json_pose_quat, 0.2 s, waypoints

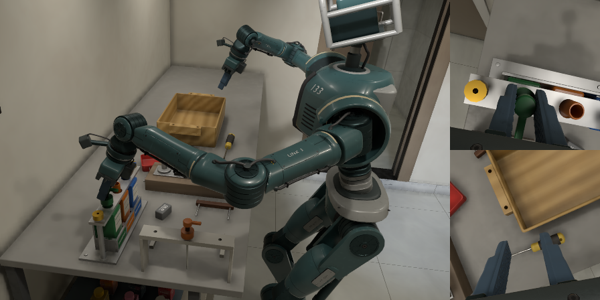R 415 -335 275, 37 -8 -92, -21 -98 0, 35. L 643 305 176, 39 0 -92, 0 -100 0, 20. Base. Camera 279 1076 748, 7 -88 -47, -99 -11 6
{"right": {"position": [0.415, -0.335, 0.275], "rotation": [0.019, 0.975, -0.105, 0.193], "gripper": 0.035}, "left": {"position": [0.643, 0.305, 0.176], "rotation": [0.002, 0.980, -0.002, 0.198], "gripper": 0.020}, "base": [0.000, 0.000, 0.000]}

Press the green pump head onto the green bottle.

{"right": {"position": [0.417, -0.334, 0.275], "rotation": [0.020, 0.976, -0.104, 0.192]}, "left": {"position": [0.642, 0.306, 0.175], "rotation": [0.000, 0.983, -0.003, 0.183], "gripper": 0.000}}
